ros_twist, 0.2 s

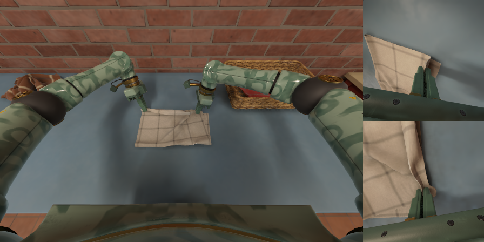R 548 -81 18, -9 18 -98, 100 5 -8, 3. L 548 181 35, -35 -27 -90, 94 -7 -34, 3. Base. Head 0 56. Camera 164 0 496, 56 0 -83, 0 -100 0

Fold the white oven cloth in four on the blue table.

right_twist: {linear: {x: 0.005, y: -0.001, z: 0.000}, angular: {x: 0.00, y: 0.00, z: 0.00}}
right_gripper: {position: 0.006}
left_twist: {linear: {x: 0.000, y: 0.000, z: 0.000}, angular: {x: 0.00, y: 0.00, z: 0.00}}
left_gripper: {position: 0.000}
cmd_vel: {linear: {x: 0.000, y: 0.000}, angular: {z: 0.00}}
head: {pan: 0.00, tilt: 0.00}
